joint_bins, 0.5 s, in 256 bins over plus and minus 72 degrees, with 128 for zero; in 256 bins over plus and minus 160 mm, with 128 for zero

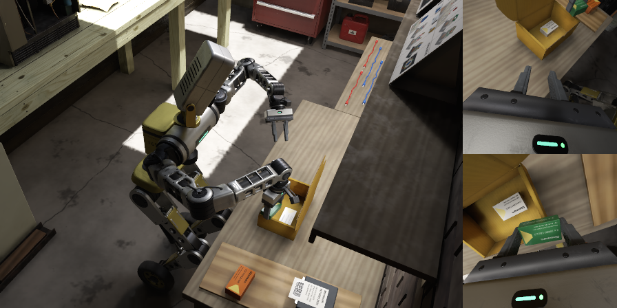R joints 108 31 -96 89 -74 94 -110, 471 -124 115, 0 0 -100, -20 -98 0, 73. L joints 84 91 -66 134 -68 53 -13, 368 207 158, 44 -63 -64, -82 -57 0, 35. Torso joints 285. Base. Camera 713 -1108 1347, -28 66 -70, 90 44 5

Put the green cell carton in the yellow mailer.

124 112 130 120 126 126 118 156 128 128 128 128 128 128 128 82 128 128 128 128
